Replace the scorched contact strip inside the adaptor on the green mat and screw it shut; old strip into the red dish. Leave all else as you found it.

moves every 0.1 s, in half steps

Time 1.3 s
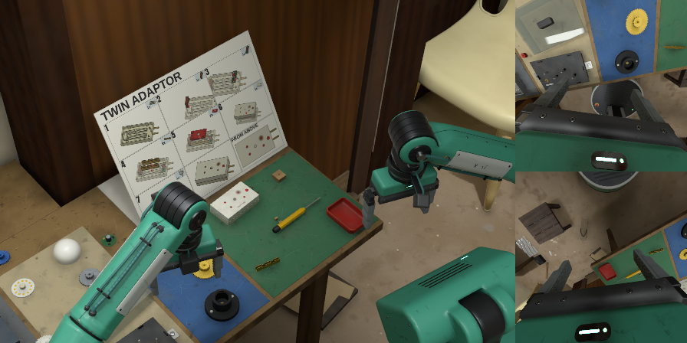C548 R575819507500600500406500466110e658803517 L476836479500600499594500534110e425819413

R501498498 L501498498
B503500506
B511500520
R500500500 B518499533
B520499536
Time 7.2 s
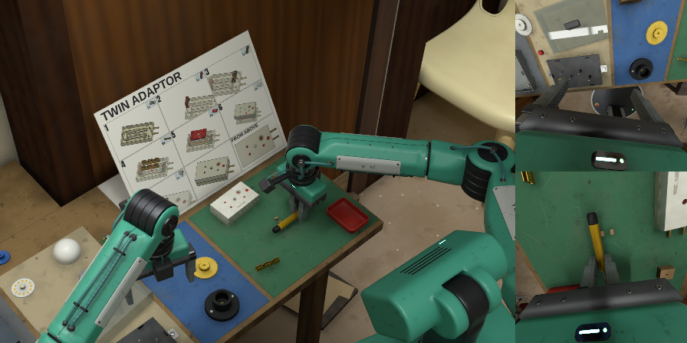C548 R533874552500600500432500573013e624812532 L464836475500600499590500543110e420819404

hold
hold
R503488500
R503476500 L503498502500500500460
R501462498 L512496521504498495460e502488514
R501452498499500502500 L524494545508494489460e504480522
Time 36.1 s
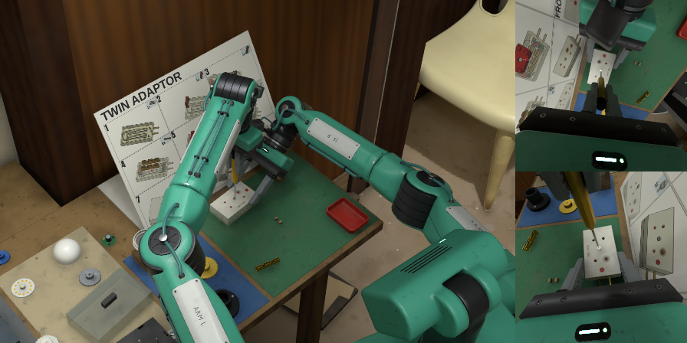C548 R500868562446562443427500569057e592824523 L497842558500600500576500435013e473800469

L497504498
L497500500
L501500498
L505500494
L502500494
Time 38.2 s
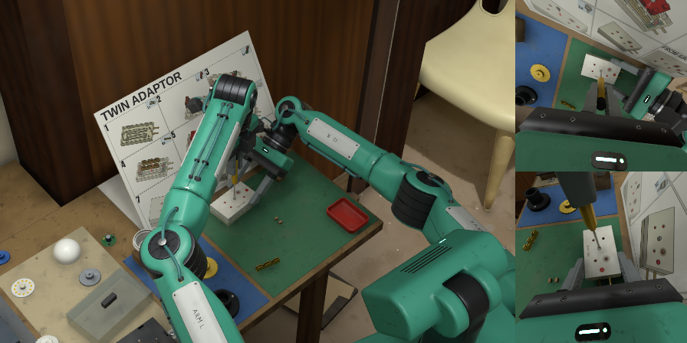C548 R500868562446562443427500569057e591824523 L496843558500600500548500588013e473803469

L501502496500388500500
L501502496500388500500
L501502496501388498500e505508504
L501502496501388498500
L501502496500386500500
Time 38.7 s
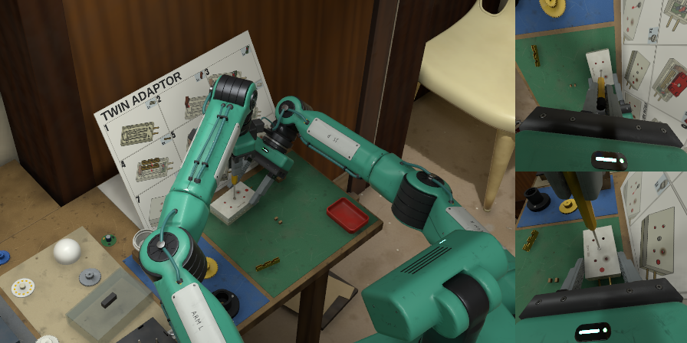C548 R500868562446562443427500569057e591824523 L496843558500600500448500586013e473805469

L501500496500396500500e510504507
L501496496500450500500
L501490496500510500500
L501490496500560500500
L501492498500592500500
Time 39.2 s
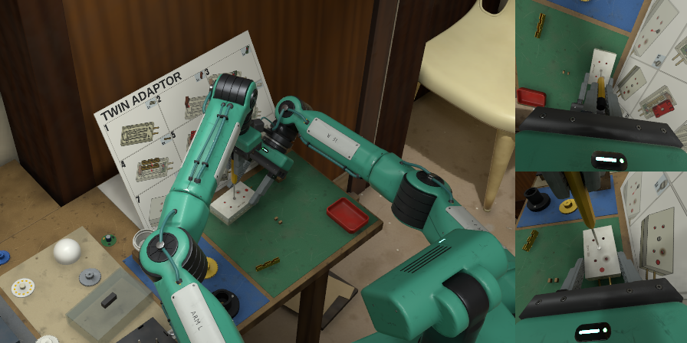C548 R500868562446562443427500569057e591824523 L496842558500600500430500571013e473805469

L498498499500604500500
L500498497500606500500e505490504
L500498497500608500500
L501496498500608500500
L501498498500606500500
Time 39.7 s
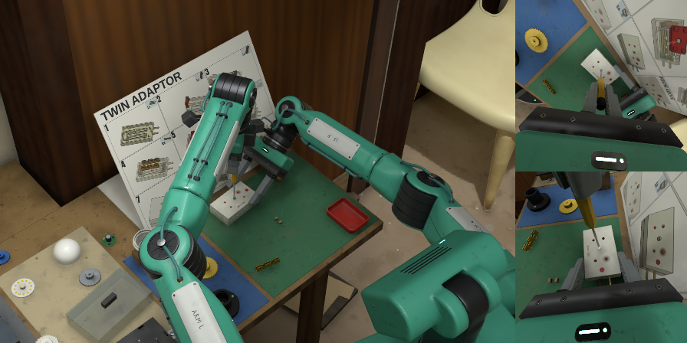C548 R500868562446562443427500569057e592824523 L496842558500600500512500599013e473803469

L501498498500606500500e506490502
L501498498500606500500
L501496498502606501500
L502498497502606501500
L501498496499606502500
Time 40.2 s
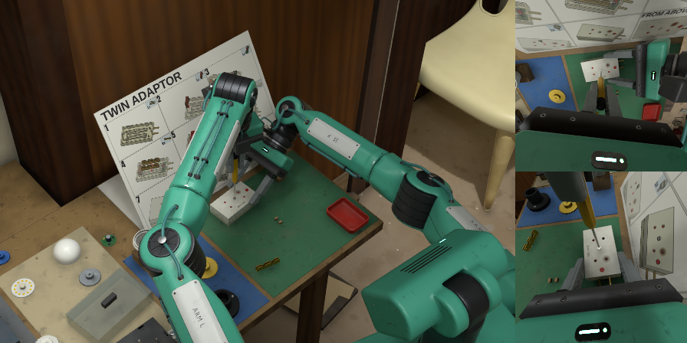C548 R500868562446562443427500569057e592824523 L497842558500600500594500535013e473802469

L500498497499606502500e508492503
Re485498494 L501496498500608500500
L502496497500608500500
L501500496500600500500
L501500496502562501500
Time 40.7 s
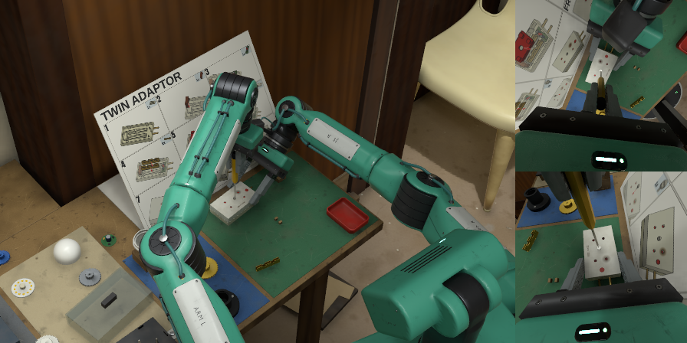C548 R500868562446562443427500569057e591824522 L497842558500600500581500441013e473801469

L501504496
L500502497
L497500500500500500500
L501500498
L505500494
